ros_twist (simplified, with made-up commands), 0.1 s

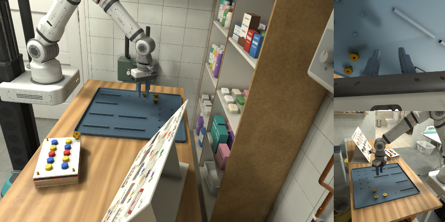R 574 -163 101, 0 0 -100, -81 -59 0, 34. Base. Camera 643 -1196 614, 4 86 -50, 99 1 10

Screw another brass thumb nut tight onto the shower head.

twist: {linear: {x: 0.123, y: 0.186, z: -0.040}, angular: {x: -0.02, y: 0.01, z: 1.03}}
gripper: {position: 0.034}
cmd_vel: {linear: {x: 0.000, y: 0.000}, angular: {z: 0.00}}
